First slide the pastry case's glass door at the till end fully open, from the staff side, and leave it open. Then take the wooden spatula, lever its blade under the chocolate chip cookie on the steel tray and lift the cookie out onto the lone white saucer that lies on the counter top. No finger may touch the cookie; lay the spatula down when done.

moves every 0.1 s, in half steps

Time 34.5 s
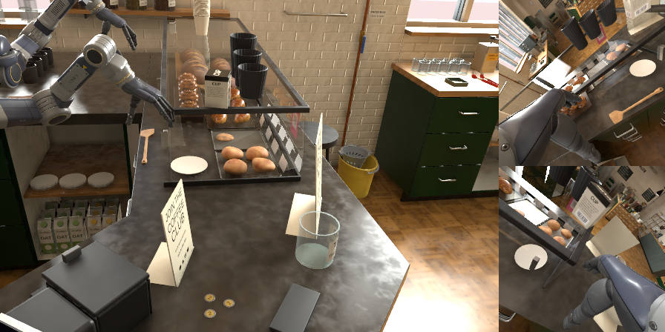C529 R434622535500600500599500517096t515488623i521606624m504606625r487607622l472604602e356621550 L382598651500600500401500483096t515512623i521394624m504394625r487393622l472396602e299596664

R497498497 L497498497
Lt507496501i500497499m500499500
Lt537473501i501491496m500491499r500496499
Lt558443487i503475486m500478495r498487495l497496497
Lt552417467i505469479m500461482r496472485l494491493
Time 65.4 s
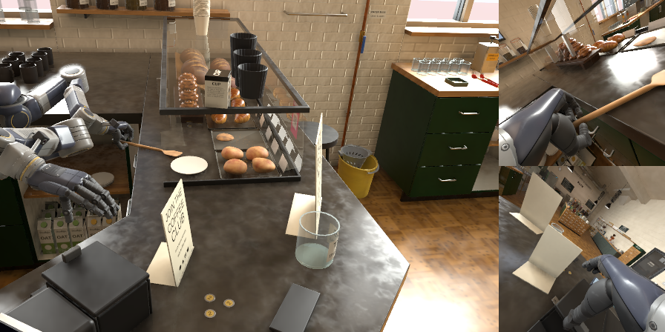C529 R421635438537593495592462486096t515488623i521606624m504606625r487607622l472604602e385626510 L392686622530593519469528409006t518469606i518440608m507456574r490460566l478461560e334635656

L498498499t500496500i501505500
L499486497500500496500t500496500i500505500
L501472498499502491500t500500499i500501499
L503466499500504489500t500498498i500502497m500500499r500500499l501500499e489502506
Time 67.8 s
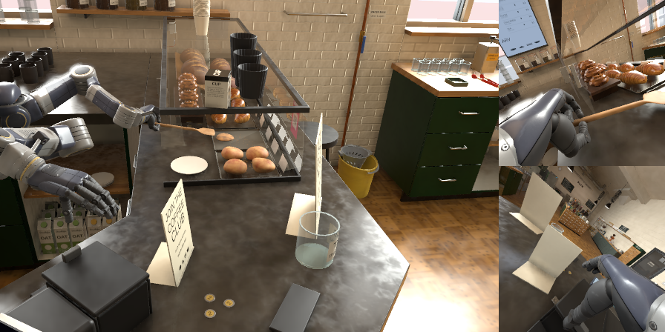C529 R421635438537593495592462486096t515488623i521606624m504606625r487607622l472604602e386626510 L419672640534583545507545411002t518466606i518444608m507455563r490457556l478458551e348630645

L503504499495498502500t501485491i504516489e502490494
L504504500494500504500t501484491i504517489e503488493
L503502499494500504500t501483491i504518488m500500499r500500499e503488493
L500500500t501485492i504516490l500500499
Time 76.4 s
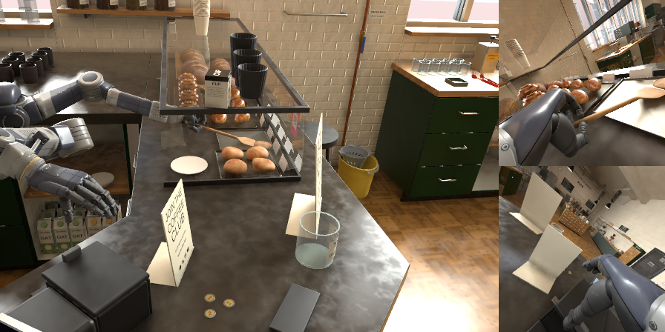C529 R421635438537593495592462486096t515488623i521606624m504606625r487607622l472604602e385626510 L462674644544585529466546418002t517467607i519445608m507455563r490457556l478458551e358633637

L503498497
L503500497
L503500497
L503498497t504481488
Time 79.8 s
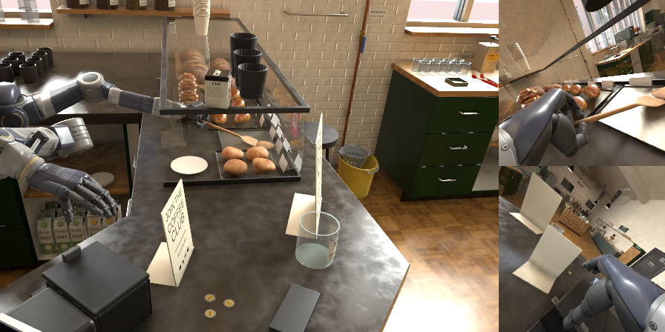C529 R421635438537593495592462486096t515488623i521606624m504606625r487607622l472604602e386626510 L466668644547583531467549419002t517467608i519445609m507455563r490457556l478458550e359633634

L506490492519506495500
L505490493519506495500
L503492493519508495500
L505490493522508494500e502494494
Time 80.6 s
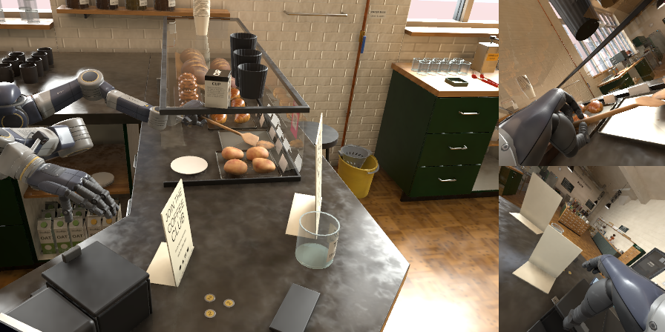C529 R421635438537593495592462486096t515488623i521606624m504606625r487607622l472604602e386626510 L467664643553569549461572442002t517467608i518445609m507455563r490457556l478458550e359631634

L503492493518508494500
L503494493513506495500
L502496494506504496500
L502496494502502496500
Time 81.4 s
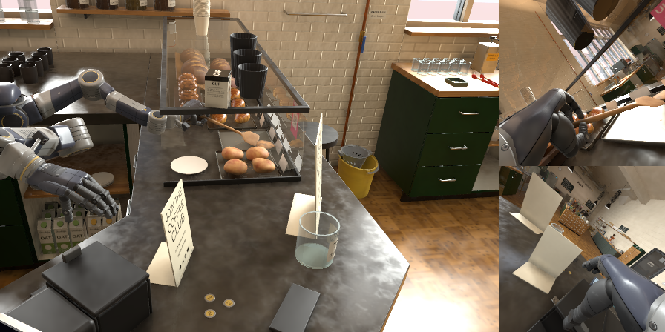C529 R421635438537593495592462486096t515488623i521606624m504606625r487607622l472604602e386626510 L467663642555562556461578452002t517467608i519445609m507455563r490457556l478458550e360631633

L497492455509484495500
L497492451506480496500e536512441
L499496452503478497500e537514433
L501496452502478496500
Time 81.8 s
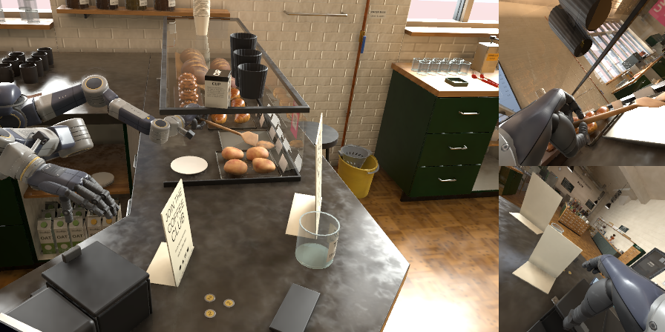C529 R421635438537593495592462486096t515488623i521606624m504606625r487607622l472604602e385626510 L466662633545559567468581451002t517467608i519445609m507455563r490457556l478458550e367633621

L501496452500476496500t505480485i503514490
L503498453500476496500
L504498460500480496500
L503498468500484496500
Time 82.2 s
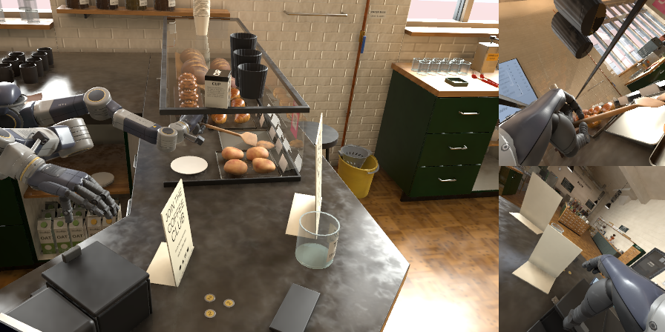C529 R421635438537593495592462486096t515488623i521606624m504606625r487607622l472604602e385626510 L467662624532558574478581446002t517467608i519445609m507455563r490457556l478458550e374639605

L502498481500492496500
hold
hold
hold
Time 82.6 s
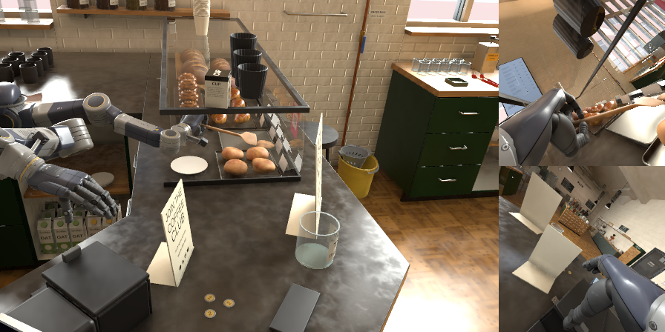C529 R421635438537593495592462486096t515488623i521606624m504606625r487607622l472604602e386626510 L467662621529558576480581445002t518467608i519445609m507455563r490457556l478458550e375641599

hold
hold
L498498499503502497500
L500498500507502499500
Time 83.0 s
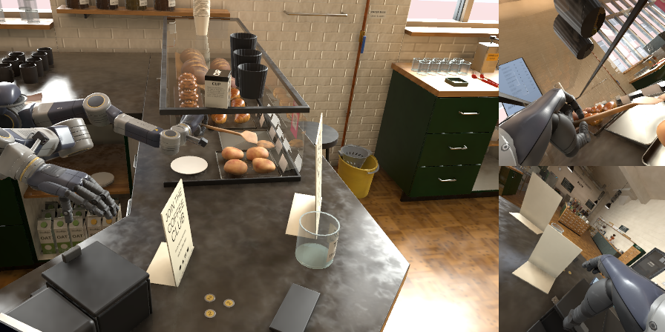C529 R421635438537593495592462486096t515488623i521606624m504606625r487607622l472604602e386626510 L467661621530557576480582446002t519466608i519445610m507455563r490457555l478458550e375641599

L500498500509502499500
L500498500509504499500
L500498500508504501500
L499498502508504501500
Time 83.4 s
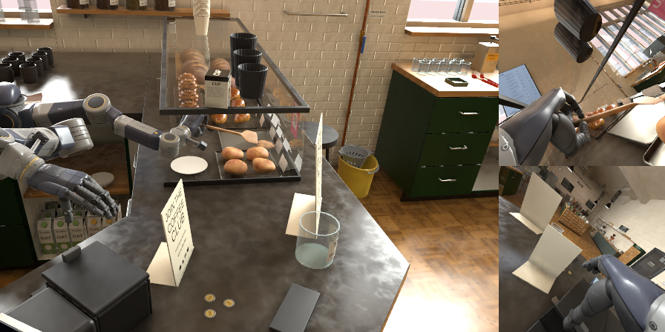C529 R421635438537593495592462486096t515488623i521606624m504606625r487607622l472604602e386626510 L467661621530553579478585452002t518466608i519445610m507455563r490457556l478458550e375642599

L499498502509502499500
L500498504507500499500
L500500511506500496500
L498502514502498494500
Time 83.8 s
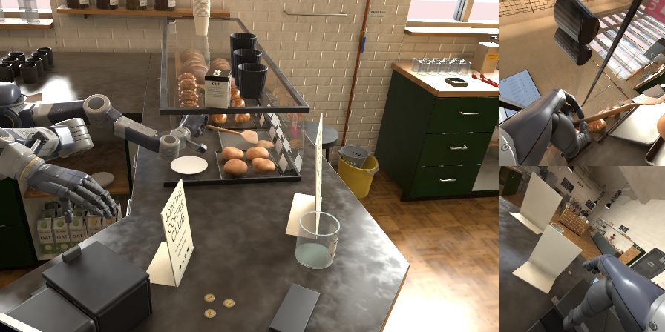C529 R421635437537593495592462486096t515488623i521606624m504606625r487607622l472604602e386626510 L467661622530549582477587457002t518466608i519445610m507455563r490457556l478458550e375643599

L499504517501496494500
L500504515501496494500
L498502510
hold
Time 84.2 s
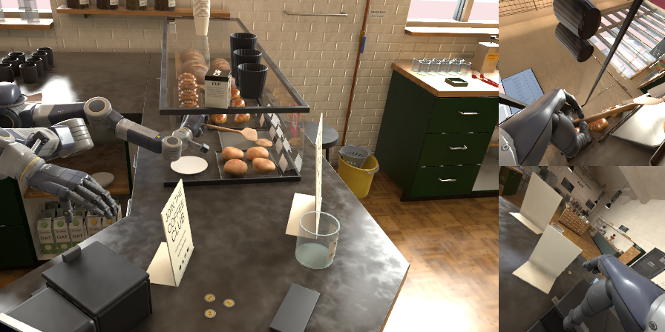C529 R421635438537593495592462486096t515488623i521606624m504606625r487607622l472604602e386626510 L467662625528548583480588456002t518466608i519445610m507455563r490457556l478458550e375645599

hold
hold
hold
L493504501494500498500
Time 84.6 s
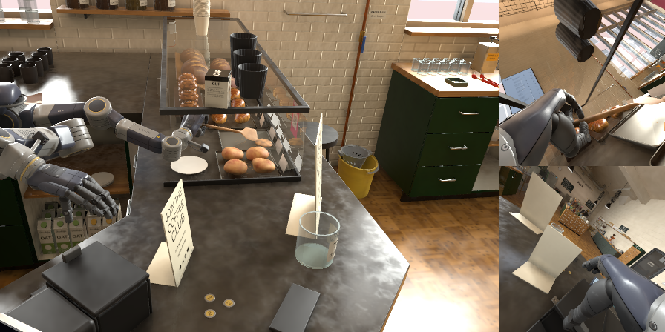C529 R421635438537593495592462486096t515488623i521606624m504606625r487607622l472604602e386626510 L467662625528548583480588456002t518466608i519445610m507455563r490457556l478458550e375645599

L485508504486500496500
L479506508476500494500
L476504511470500494500t502482487i503516489e491472537
L478504515466502492500
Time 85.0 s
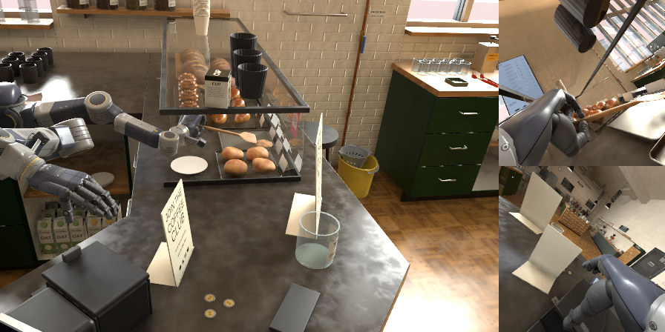C529 R421635438537593495592462486096t515488623i521606624m504606625r487607622l472604602e385626510 L464665625530560574483580442001t519465607i519444610m507455563r490457556l478458550e373640606

L481506518466504492500
L484510522466506494500
L488510523467508495500
L492508525469508496500
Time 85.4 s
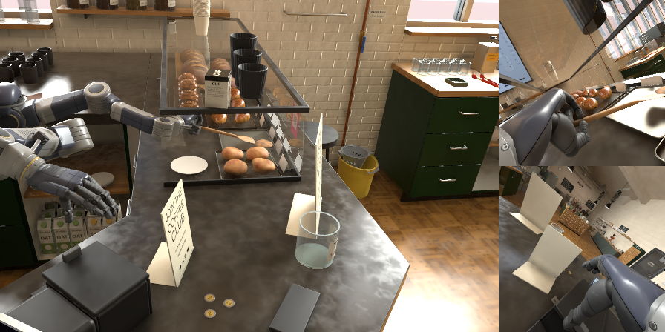C529 R421635438537593495592462486096t515488623i521606624m504606625r487607622l472604602e385626509 L461667629537575555484564425001t519465606i518444610m507455563r490457556l478458550e369636618

L496508524473510497500
L499506523479508498500e484494532
L498504519485506500500
L498502510491504501500t501483489i504517488l501500500
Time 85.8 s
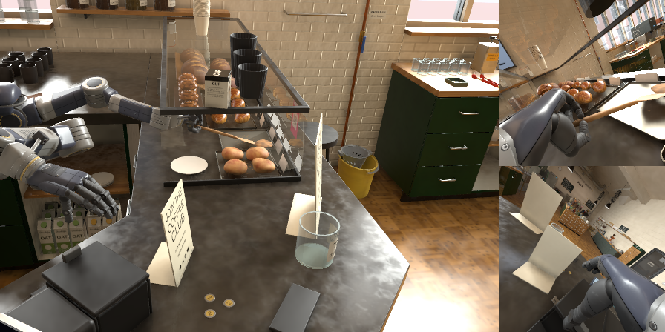C529 R421635438537593495592462486096t515488623i521606624m504606625r487607622l472604602e385626510 L461669633541582540480550416001t519465606i518444610m507455563r490457556l478458551e365635627

hold
hold
hold
hold
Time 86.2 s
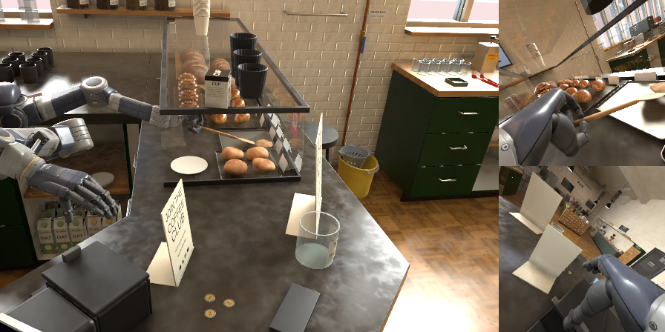C529 R421635438537593495592462486096t515488623i521606624m504606625r487607622l472604602e386626510 L461670634541583538479549416001t519465607i518444610m507455563r490457556l478458550e364635627

L497500497509502499500
L498500495517502501500
L497500492521502502500i504517487
L497500492523502501500
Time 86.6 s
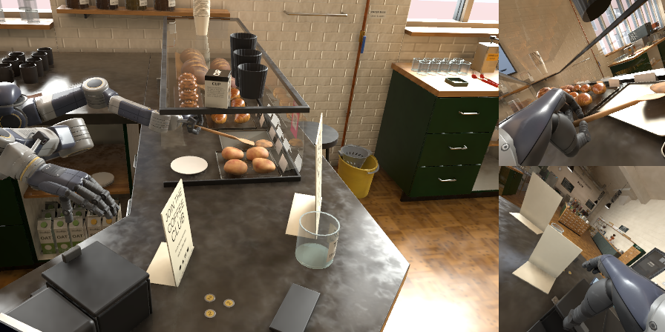C529 R421635438537593495592462486096t515488623i521606624m504606625r487607622l472604602e385626510 L461670633541579546478558422001t519465607i518444610m507455563r490457556l478458550e365636626

L499502493523504501500
L499502493522504500500
L502502496517502501500
L505504498513502501500
